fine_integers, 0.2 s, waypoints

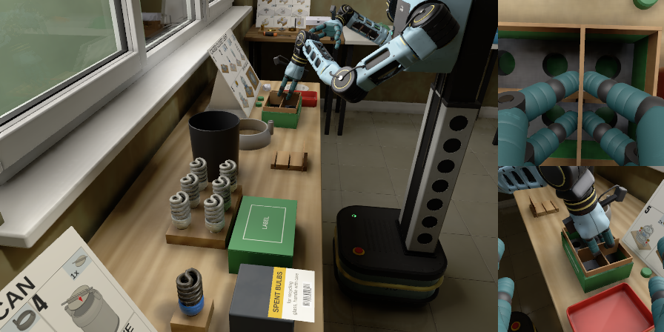R 356 -246 1019, 40 86 -30, 91 -43 0, 112, tips 19 -66 131, 19 66 131, -19 66 131, -19 -66 131. L 489 -70 845, 34 1 -94, -3 -100 -2, 0, tips 19 7 130, 19 -7 130, -19 -7 130, -19 6 131. Base. Camera 402 1391 1373, 13 -85 -51, -99 -15 0
35637,-24587,101906,-17945,-11394,-13112,11170,1857,-6595,13112,1857,6580,13117,-1857,6577,13119,-1857,-6583,13116,48867,-6998,84459,-30810,576,-5427,0,1860,665,12981,1857,-666,12991,-1857,-742,13041,-1857,585,13073,0,0,0

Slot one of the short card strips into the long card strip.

35637,-24580,101913,-17955,-11404,-13104,11170,1857,-6583,13116,1857,6567,13123,-1857,6567,13123,-1857,-6567,13123,48846,-7005,83692,-30821,573,-5413,16,1861,-468,12453,1857,1456,11775,-1857,1522,11740,-1857,-1691,11757,3,4,0
